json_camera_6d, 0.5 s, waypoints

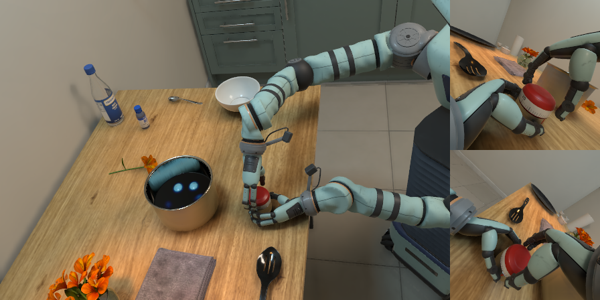R 83 113 1031, 19 69 70, -36 71 -60, 67, tips 13 0 105, 17 79 105, 3 80 106. L 92 144 1057, -69 -11 71, 59 -65 48, 56, tips 13 -3 105, 18 -72 105, 4 -72 105. Camera 874, -19 -69 -70
{"right": {"position": [0.083, 0.113, 1.031], "rotation": [0.911, 0.139, -0.389, -0.364, 0.714, -0.598], "gripper": 0.067, "thumb": [0.013, 0.000, 0.105], "index": [0.017, 0.079, 0.105], "middle": [0.003, 0.080, 0.106]}, "left": {"position": [0.092, 0.144, 1.057], "rotation": [-0.410, -0.754, -0.513, 0.595, -0.648, 0.476], "gripper": 0.056, "thumb": [0.013, -0.003, 0.105], "index": [0.018, -0.072, 0.105], "middle": [0.004, -0.072, 0.105]}}

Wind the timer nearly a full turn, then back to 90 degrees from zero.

{"right": {"position": [0.083, 0.109, 1.026], "rotation": [0.421, 0.588, -0.691, -0.886, 0.429, -0.174], "gripper": 0.067, "thumb": [0.013, 0.000, 0.105], "index": [0.017, 0.079, 0.105], "middle": [0.004, 0.080, 0.106]}, "left": {"position": [0.092, 0.144, 1.057], "rotation": [-0.410, -0.754, -0.513, 0.595, -0.647, 0.476], "gripper": 0.041, "thumb": [0.013, -0.025, 0.104], "index": [0.018, -0.058, 0.104], "middle": [0.004, -0.064, 0.104]}}
